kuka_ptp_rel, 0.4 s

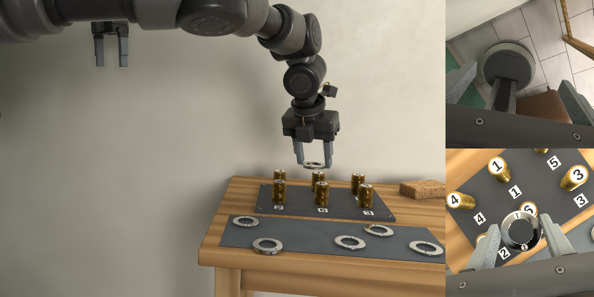R joints 98 55 -113 68 -51 9 95, 661 -526 117, 41 9 -91, 21 -98 0, 54. L joints 147 -9 -131 99 -30 49 -157, 457 -15 330, 0 0 -100, 0 -100 0, 110. Torso joints 718. Camera -87 -970 319, 70 69 -21, 70 -71 1

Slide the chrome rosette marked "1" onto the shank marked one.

R: PTP_REL {A1 -2.94, A2 -17.26, A3 -1.49, A4 -23.86, A5 -1.71, A6 4.49, A7 7.31}
R: GRIP(43.0)
L: PTP_REL {A1 0.35, A2 0.07, A3 0.05, A4 -0.27, A5 -0.06, A6 0.58, A7 -0.13}
SET_torso({t1 -3.8})
